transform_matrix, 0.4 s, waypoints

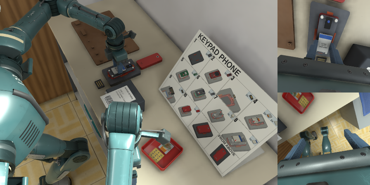R 374 -182 220, 0 0 -100, 0 -100 0, 110. L 418 298 50, 0 0 -100, 28 -96 0, 33. Base. Camera 348 -430 841, 13 58 -80, 98 -21 0
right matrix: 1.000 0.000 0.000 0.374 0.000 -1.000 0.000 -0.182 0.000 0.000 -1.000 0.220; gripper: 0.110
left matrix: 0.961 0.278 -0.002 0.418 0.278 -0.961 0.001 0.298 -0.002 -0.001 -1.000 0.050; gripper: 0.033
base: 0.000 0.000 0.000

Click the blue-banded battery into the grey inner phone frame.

left matrix: 0.958 0.285 0.004 0.417 0.285 -0.958 -0.004 0.299 0.002 0.005 -1.000 0.043; gripper: 0.020
